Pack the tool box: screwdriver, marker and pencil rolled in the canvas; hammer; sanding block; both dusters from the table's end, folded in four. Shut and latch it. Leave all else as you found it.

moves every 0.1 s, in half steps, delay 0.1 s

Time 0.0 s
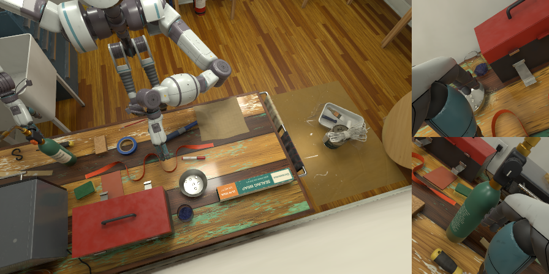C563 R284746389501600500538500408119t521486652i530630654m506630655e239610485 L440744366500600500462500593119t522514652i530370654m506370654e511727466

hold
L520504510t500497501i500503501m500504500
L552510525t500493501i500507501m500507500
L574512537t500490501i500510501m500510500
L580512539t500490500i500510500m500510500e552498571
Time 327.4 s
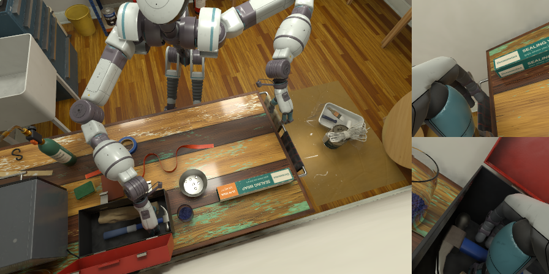C563 R436788283501600497527497404039t521528653i530588655m506588655e353725397 L587740407500600500446500584056t521480653i530404655m506404654e611651533

hold
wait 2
R495458504t500499500i500501500m500501500
R490418507
R487396510e472448496
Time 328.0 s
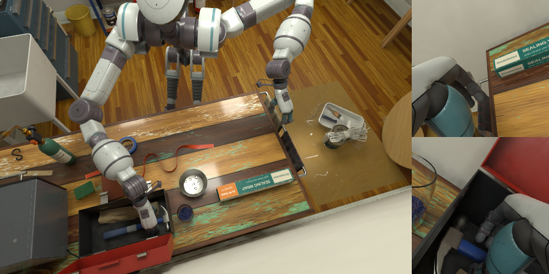C563 R435780283501600497527497404040t521528653i530588655m506588655e350721397 L587740406500600500446500584056t521480653i530404655m506404654e611651533

R489402511t500498500i500501500m500502500e475448497
R485402514503508500500t500495500i500505500m500505500e479452499
R483408518506514501500t500492500i500508500m500508500e482456499
R480408520506518501500t500492500i500508500m500508500e483452498
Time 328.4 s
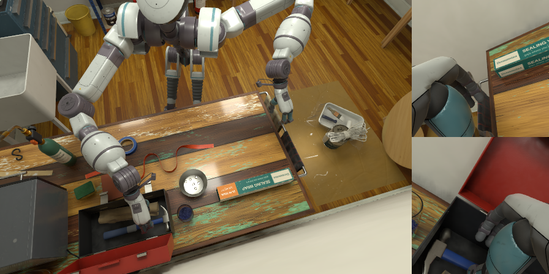C563 R432759287500600498522498402050t521523653i530593655m506593655e345711397 L587740407500600500446500584056t521480653i530404655m506404654e611651533

R481414517503516500500
R489444511503510500500
hold
hold
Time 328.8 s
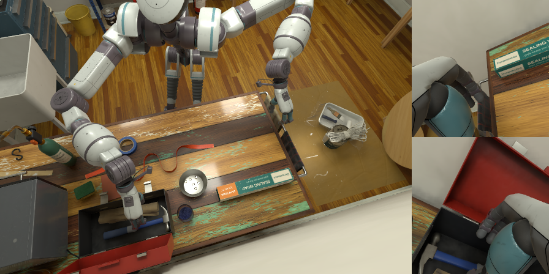C563 R429747290500600500514500401059t521518653i530598655m506598655e343705397 L587740407500600500446500584056t521480653i530404655m506404654e611651533

R500500497
hold
R500498500
hold
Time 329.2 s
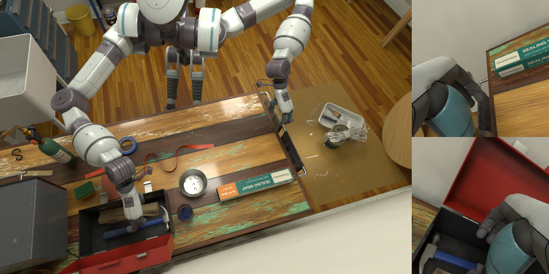C563 R429747289500600500514500401060t521518653i530598655m506598655e343705397 L587740407500600500446500584056t521480653i530404655m506404654e611651533

hold
R500500500 L500500500
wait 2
R480498530500512500500t500497500i500503500m500502500
R459500562500524500500t500494500i500506500m500506500
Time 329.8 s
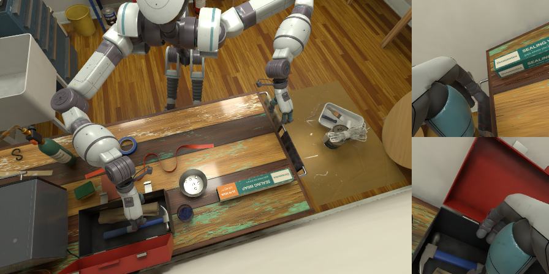C563 R428747292500600501510500401061t521518653i530599655m506599655e341705398 L587740407500600500446500584056t521480653i530404655m506404654e611651533

R449500575500528500500t500491500i500509500m500509500e438500537
R449500575500528500500t500489500i500510500m500510500
R450500573501528502500t500490500i500509500m500509500
R452502572501528502500
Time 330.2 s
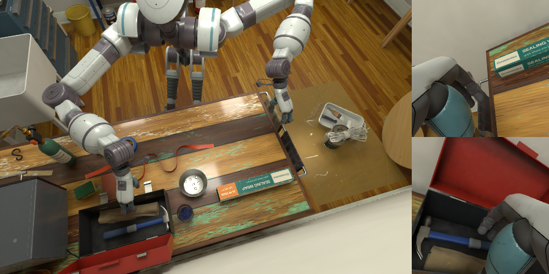C563 R416747308500600499489499401085t521506653i530611655m506611655e328706406 L586739407500600500446500584056t521480653i530404655m506404654e611651533

R452502572503528500500e454496535
R450500573503526500500
R450498573501526502500
R449500572501528502500
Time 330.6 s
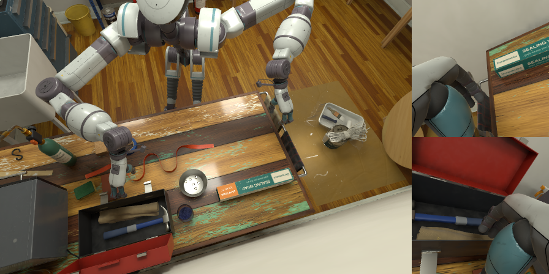C563 R406747324500600499469499405090t521503653i530613655m506613655e318706415 L586740407500600500446500584056t521480653i530404655m506404654e611651533

R447508569503528500500
R440518566503528500500e460502543
R436522564503528500500e458500547
R433520564503526500500
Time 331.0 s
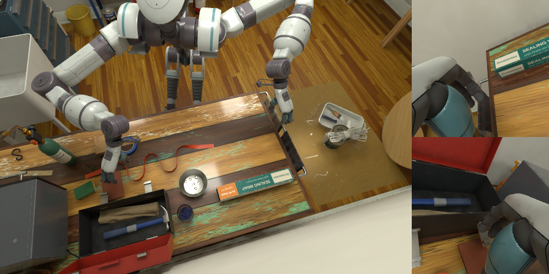C563 R393749338501600499450500413090t521503653i530613655m506613655e309707425 L587740407500600500446500584056t521480653i530404655m506404654e611650533

R434520565503526500500
R436520564501528502500
R435520563501528502500
R435520563503526500500e464498555
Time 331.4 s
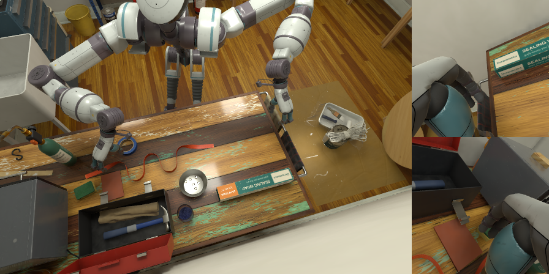C563 R379754352501600499434500425090t521503653i530613655m506613655e301709437 L587740407500600500446500584056t521480653i530404655m506404654e611650533

R434520565503526500500e465494557
R434520565501528502500e465492557
R436520564501528502500
R437520563503526500500
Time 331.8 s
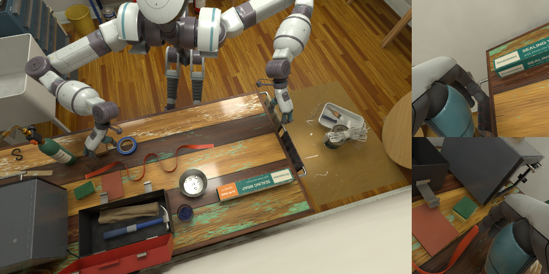C563 R365758366500600499420500440090t521503653i530613655m506613655e293707450 L586740407500600500446500584056t521480653i530404655m506404654e611651533

R443530557503524500500
R448540550501522502500
R451544548501520502500
R452544549501520502500
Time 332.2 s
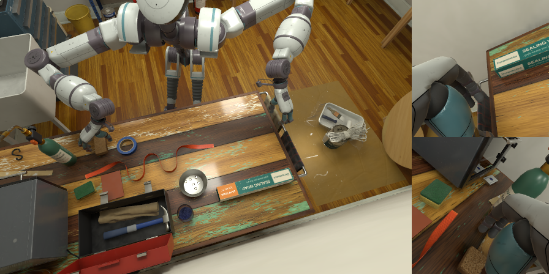C563 R353766378500600500411500455090t521503653i530613655m506613655e288708462 L587740407500600500446500584056t521480653i530404655m506404654e611651533

R452544549500520500500
R454540545500518500500
R472524529
R492508509501504502500
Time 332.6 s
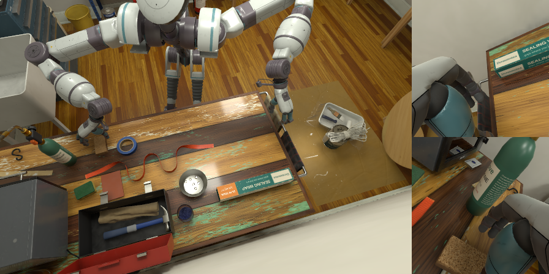C563 R344774387500600499406500466090t521503653i530613655m506613655e284707473 L586739407500600500446500584056t521480653i530404655m506404654e611651533

R502502499
hold
hold
hold
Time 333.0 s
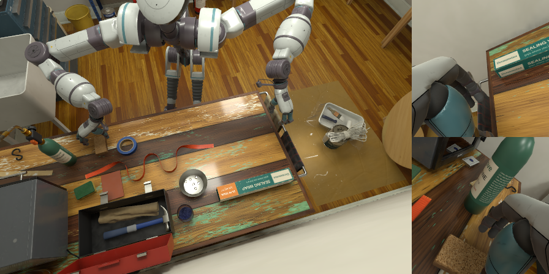C563 R345774387500600500406500466090t521503653i530613655m506613655e285708472 L587740407500600500446500584056t521480653i530404655m506404654e611651533

hold
R498502501
hold
R500500500
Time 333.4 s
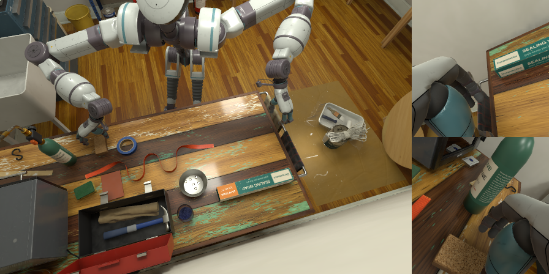C563 R344774387500600500406500466090t521503653i530613655m506613655e285707472 L587740407500600500446500584056t521480653i530404655m506404654e611651533

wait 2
R499518496t501501500e500500497
R500534493t501506500i500497500m500498499e502504493
R498540491t500502500i500499500m500499500
R497540492t500505500i500497500m500498500
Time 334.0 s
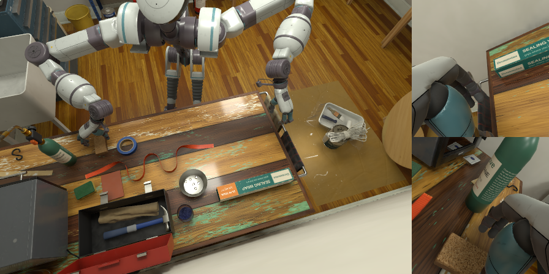C563 R344779386500600500406500466085t522506653i530611655m506612654e285709471 L587740407500600500446500584056t521480653i530404655m506404654e611651533

R498534494t500499500i499500500m500499500
R499530498
R500528500i500501500
R500526500
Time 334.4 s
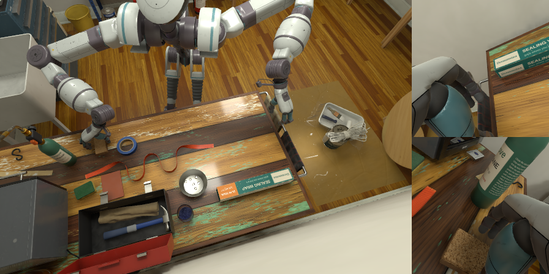C563 R344786385500600500406500466085t522506653i529611655m506611654e286711470 L587740407500600500446500584056t521480653i530404655m506404654e611651533

R500516500t500499500
hold
hold
Rt500502500i500499500m500498500
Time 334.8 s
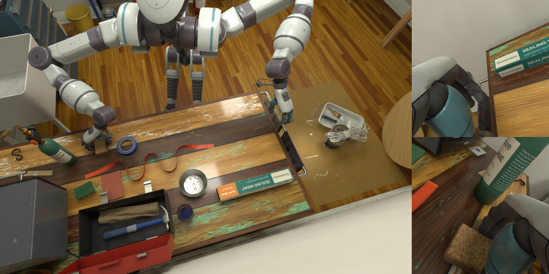C563 R344789385500600500406500466086t521505653i530611655m506611654e286712470 L587740407500600500446500584056t521480653i530404655m506404654e611651533

Rt500505500i500495500m500495500
Rt500509500i500492500m500492500
Rt500510500i500490500m500490500
Rt500511500i500490500m500489500
Rt500510500i500490500m500489500
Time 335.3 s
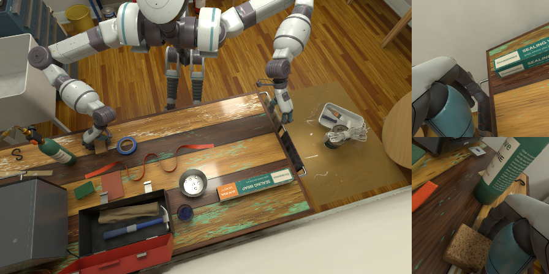C563 R344789385500600500406500466066t522515653i530601655m506601654e286712470 L587740407500600500446500584056t521480653i530404655m506404654e611651533

Rt500509500i500495500m500495500
Rt500501500i500499500m500500499
Rt500508499i500495499m500498499
R500502500t501515498i500491499m500495499
Rt501517497i500490498m500494499
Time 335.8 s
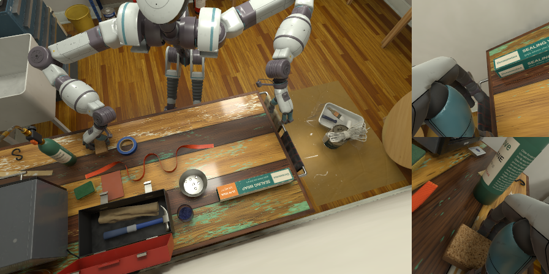C563 R344789385500600500406500466057t522519653i530596655m506597654e286712470 L587740407500600500446500584056t521480653i530404655m506404654e611651533

Rt501518497i500487498m500492499
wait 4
R502486499
R503470498
R503464498
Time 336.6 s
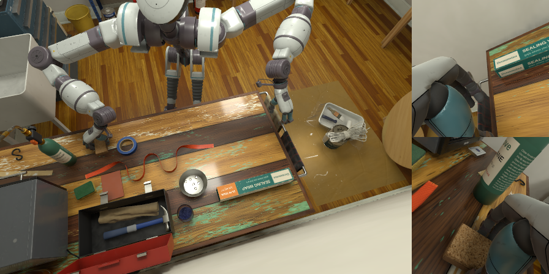C563 R344787385500600500406500466057t522519653i530596654m506596654e286711470 L586740407500600500446500584056t521480653i530404655m506404654e611651533

R506462495
R517450487e503490480
R531438474e508488461
R536434468502500499500
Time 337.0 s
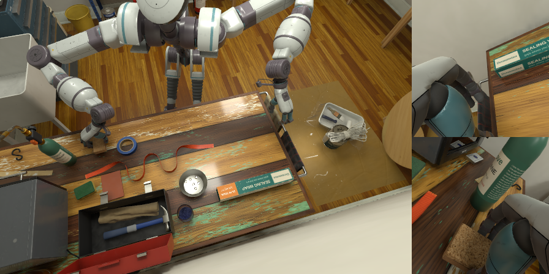C563 R347777383500600499406500466057t522519653i530595654m506596654e287709466 L586740407500600500446500584056t521480653i530404655m506404654e611651533

R534436469
R519460483
hold
R500500500
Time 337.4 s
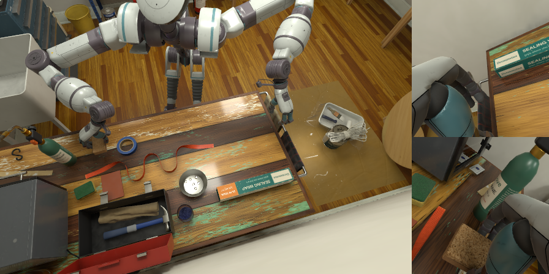C563 R352766378500600500406500466057t522519653i530595654m506596654e289709459 L587740407500600500446500584056t521480653i530404655m506404654e611651533

hold
hold
hold
hold
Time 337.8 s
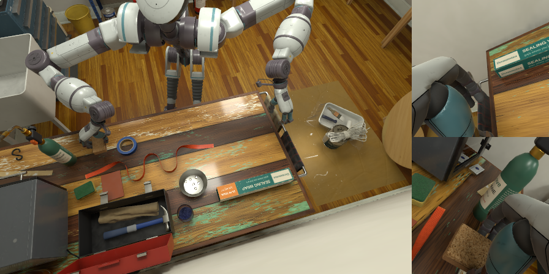C563 R352766378500600500406500466057t522519653i530595654m506596654e289709459 L587740407500600500446500584056t521480653i530404655m506404654e611651533

R502502499
hold
hold
hold
R519482473500494500500
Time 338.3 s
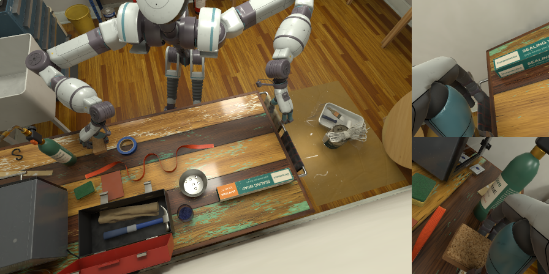C563 R353767377500600500406500466057t522519653i530595654m506596654e289709459 L587740407500600500446500584056t521480653i530404655m506404654e611651533

R539466445500488500500
R546460432500488500500
R546462432500488500500e533490432
R546462435498488501500e530470434
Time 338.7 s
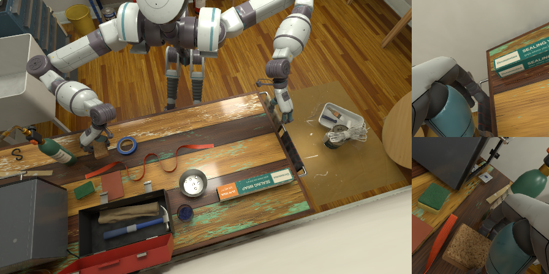C563 R360760366501600500409501459057t522519653i530595654m506596654e295709446 L587740407500600500446500584056t521480653i530404655m506404654e611651533

R544460436498486501500e530454437
R546460435500486500500e531450438
R546462432499490498500e535460440
R538472421e543460437
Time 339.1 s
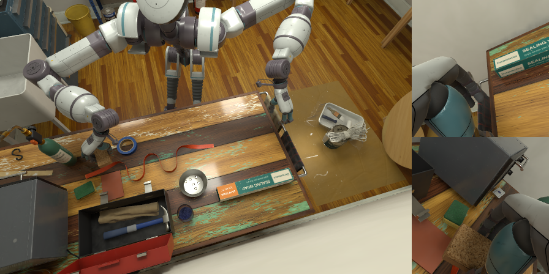C563 R370751352500600501413500451057t522519653i530595654m506596654e303700432 L586740407500600500446500584056t521480653i530404655m506404654e611650533

R528482405499504498500e549470435
R523488399500510500500e559482429
R523490399498510501500e562490433
R523490399497508500500
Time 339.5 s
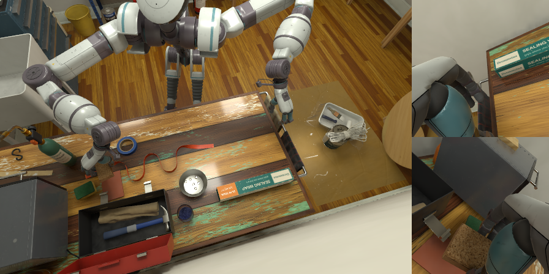C563 R377748331500600501411501454057t522519653i530595654m506596654e315695417 L586740407500600500446500584056t521480653i530404655m506404654e611651533

R525488398497508500500
R525488398497510500500e575492437
R523490402498510501500
R512496413497510502500
